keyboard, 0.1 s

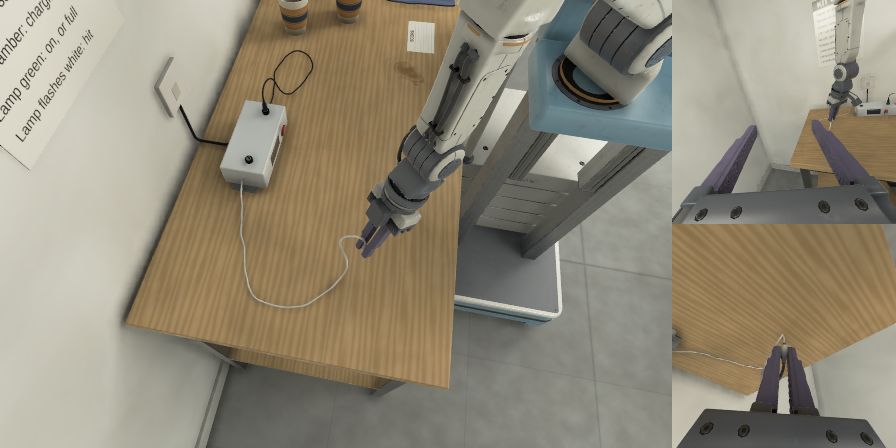R 63 674 286, -32 93 -19, 51 -1 -86, 9. L 481 464 154, -98 7 -19, -18 14 97, 80. Camera 799, 1 90 44, 100 -2 0

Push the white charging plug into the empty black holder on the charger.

R> a17 r4 w16 e3 x9
